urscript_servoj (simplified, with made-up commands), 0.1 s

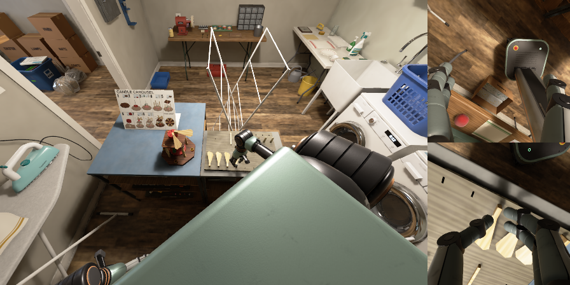R joints -12 31 91 33 -82 -80, 339 -408 889, -5 4 -100, 18 98 3, 14, tips 0 -16 146, 12 15 146, -12 15 147. L joints -35 5 138 2 -103 92, 225 256 1011, 0 4 -100, -3 -100 -4, 126, tips 0 75 145, 12 -74 147, -12 -74 147. Torso joints 934. Base. Camera 108 -45 1684, 45 -35 -82, -61 -79 0
right: servoj([-0.2033, 0.5431, 1.5841, 0.5797, -1.4252, -1.3930])
right: rq_move(227)
right: set_thumb([0.000, -0.016, 0.146])
right: set_index([0.012, 0.015, 0.146])
right: set_middle([-0.012, 0.015, 0.147])
left: servoj([-0.6178, 0.0835, 2.4123, 0.0274, -1.7892, 1.5983])
left: rq_move(0)
left: set_thumb([0.000, 0.075, 0.145])
left: set_index([0.012, -0.074, 0.147])
left: set_middle([-0.012, -0.074, 0.147])
set_torso([0.934])
set_base([0.000, 0.000, 0.0000])

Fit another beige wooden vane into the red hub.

right: servoj([-0.1912, 0.5214, 1.5438, 0.5613, -1.4045, -1.4232])
right: rq_move(226)
right: set_middle([-0.012, 0.014, 0.147])
set_base([0.000, 0.000, 0.0001])
